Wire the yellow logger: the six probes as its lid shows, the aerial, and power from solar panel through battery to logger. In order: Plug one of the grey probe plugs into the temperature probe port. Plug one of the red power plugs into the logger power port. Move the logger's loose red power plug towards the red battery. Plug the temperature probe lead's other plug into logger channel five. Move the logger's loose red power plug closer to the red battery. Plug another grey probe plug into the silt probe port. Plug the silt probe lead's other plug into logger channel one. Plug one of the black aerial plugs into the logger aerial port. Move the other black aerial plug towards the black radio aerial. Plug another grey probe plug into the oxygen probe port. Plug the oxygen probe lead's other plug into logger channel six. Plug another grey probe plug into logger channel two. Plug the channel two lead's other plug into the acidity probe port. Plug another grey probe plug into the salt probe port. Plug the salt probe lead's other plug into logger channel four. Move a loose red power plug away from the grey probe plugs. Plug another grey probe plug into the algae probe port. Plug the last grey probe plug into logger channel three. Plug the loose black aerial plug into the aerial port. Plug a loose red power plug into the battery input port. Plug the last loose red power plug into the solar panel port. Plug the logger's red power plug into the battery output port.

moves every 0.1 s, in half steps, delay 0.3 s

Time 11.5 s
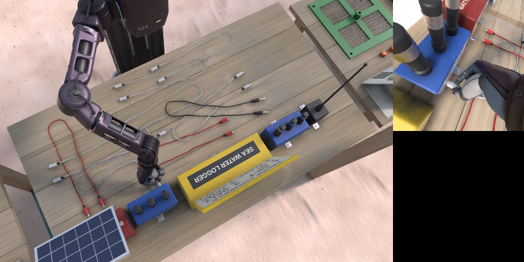C571 R481796302552584487421542456001t512531604i513550605m505538553r491536547l482535543e424726351

hold
hold
R506498497500500500500t505518493i504479491
R500500504t501500500i500499500
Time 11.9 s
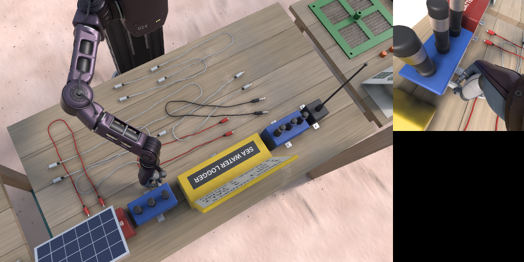C571 R482796301552584487421542456000t509532603i513552606m505538553r491536547l482535543e426727351

R498500504t500498500i500502500
R500498504t500496500i500504500
R499486508t501491500i500507499m500500502r500500501l500500501
R495472515t502490500i500507499m500497504r500497503l501498504
R493452529498498500500t502493501i500504500m500498506r500499503l500499503
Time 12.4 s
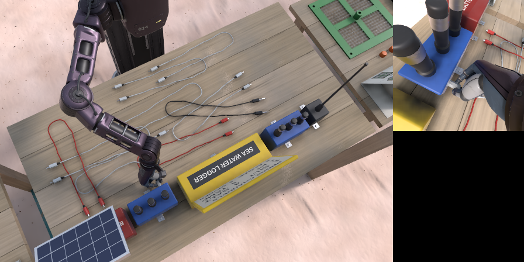C571 R482796301552585488421542456004t510530603i513554606m505538553r491536547l482535543e425726351

R496442543498490502500i500500501m500499506r500498505l501498504
R518448560495472507500t501499501i500498500m500501505l500499503
R546464576491452511500m500501504r500499504l501499503
R577486587487432515500m500500502r500500502e526480497
